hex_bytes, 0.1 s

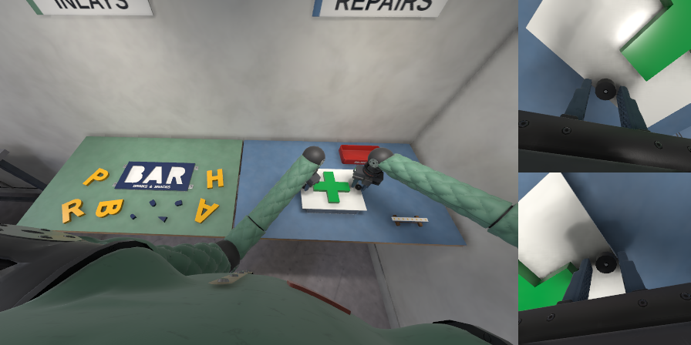R 473 791 477, 0 100 0, 93 0 -37, 37. L 211 792 486, 0 100 0, 51 0 -86, 37. Base. Camera 858, 0 82 58, 100 1 0

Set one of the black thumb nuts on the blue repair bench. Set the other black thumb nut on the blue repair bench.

80580A80C8007FEA3CA948008008008037FEA3AA94800800800
